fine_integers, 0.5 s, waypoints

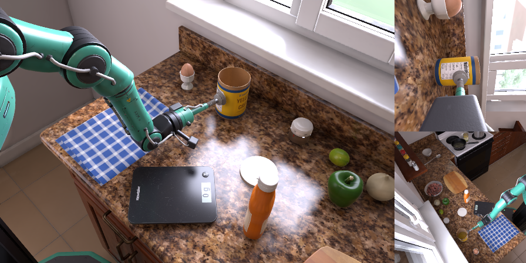R 595 415 79, 79 61 -8, 6 5 100, 0. Camera 477 -347 769, 4 67 -74, 100 -4 2
59508,41548,7890,8587,17532,16233,0

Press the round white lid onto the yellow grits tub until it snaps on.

59027,41180,9329,8473,17389,16334,0
